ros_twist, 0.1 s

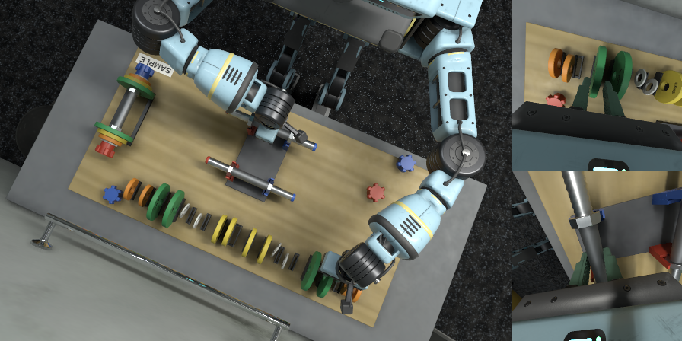R 430 -29 105, 0 -1 -100, 100 0 0, 24. L 724 273 127, 27 -1 -96, -1 -100 0, 23. Base. Camera 664 36 1160, -10 -5 -99, -40 92 -1

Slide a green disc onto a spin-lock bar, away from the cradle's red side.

right_twist: {linear: {x: 0.002, y: 0.001, z: -0.077}, angular: {x: 0.00, y: 0.00, z: 0.00}}
right_gripper: {position: 0.000}
left_twist: {linear: {x: 0.015, y: -0.001, z: -0.040}, angular: {x: 0.00, y: 0.01, z: 0.04}}
left_gripper: {position: 0.023}
cmd_vel: {linear: {x: 0.000, y: 0.000}, angular: {z: 0.00}}
